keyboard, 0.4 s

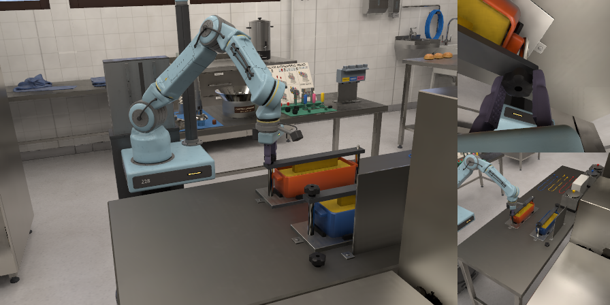R 98 398 1077, 0 100 0, -44 0 -90, 34. Base. Camera 533, -1 33 94, 100 4 0

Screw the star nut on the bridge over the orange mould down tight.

> a2 s4 z14
